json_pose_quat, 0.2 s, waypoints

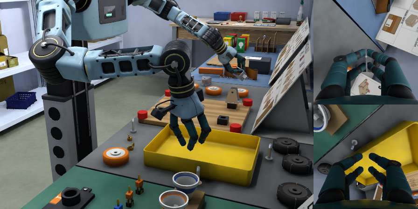R 520 -348 946, 14 19 -97, -82 57 -1, 13, tips 18 -14 131, 19 15 131, -19 14 131, -19 -14 131. L 507 468 940, 56 44 -71, 57 43 71, 0, tips 18 7 129, 19 -5 128, -19 -4 127, -19 9 130. Base. Camera 731 -1090 1316, -36 87 -34, 93 38 -1
{"right": {"position": [0.520, -0.348, 0.946], "rotation": [0.106, -0.458, 0.881, 0.050], "gripper": 0.013, "thumb": [0.018, -0.014, 0.131], "index": [0.019, 0.015, 0.131], "middle": [-0.019, 0.014, 0.131], "ring": [-0.019, -0.014, 0.131]}, "left": {"position": [0.507, 0.468, 0.940], "rotation": [0.165, 0.410, 0.828, 0.345], "gripper": 0.000, "thumb": [0.018, 0.007, 0.129], "index": [0.019, -0.005, 0.128], "middle": [-0.019, -0.004, 0.127], "ring": [-0.019, 0.009, 0.130]}, "base": [0.000, 0.000, 0.000]}

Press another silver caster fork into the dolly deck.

{"right": {"rotation": [0.105, -0.458, 0.881, 0.051], "thumb": [0.018, -0.015, 0.131]}, "left": {"position": [0.557, 0.404, 0.972], "rotation": [0.168, 0.414, 0.826, 0.344], "thumb": [0.018, -0.018, 0.112], "index": [0.019, 0.028, 0.102], "middle": [-0.019, 0.025, 0.105], "ring": [-0.019, -0.031, 0.095]}}
